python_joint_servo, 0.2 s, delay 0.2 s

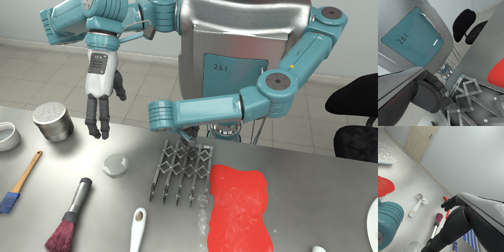R joints 102 55 -63 116 -106 98 -125, 486 -247 277, 0 0 -100, 100 0 0, 96, tips 15 -12 123, 21 106 124, 4 106 125. L joints 87 -21 -94 53 115 -104 -120, 334 -108 37, -1 0 -100, 95 -30 -1, 9, tips 17 -35 124, 22 -59 125, 4 -58 125. Torso joints 312. Camera 854 -2 687, -66 -13 -74, -20 98 0
right.servo_j([1.773, 0.966, -1.092, 2.023, -1.851, 1.703, -2.179])
right.gripper.move(0.096)
right.move_thumb(0.015, -0.012, 0.123)
right.move_index(0.021, 0.106, 0.124)
right.move_middle(0.004, 0.106, 0.125)
left.servo_j([1.522, -0.366, -1.642, 0.930, 2.005, -1.816, -2.094])
left.gripper.move(0.009)
left.move_thumb(0.017, -0.035, 0.124)
left.move_index(0.022, -0.059, 0.125)
left.move_middle(0.004, -0.058, 0.125)
torso.move(0.312)

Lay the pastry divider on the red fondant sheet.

left.servo_j([1.533, -0.366, -1.649, 0.931, 2.018, -1.815, -2.094])
left.gripper.move(0.020)
left.move_thumb(0.015, -0.029, 0.124)
left.move_index(0.021, -0.065, 0.125)
left.move_middle(0.004, -0.065, 0.125)
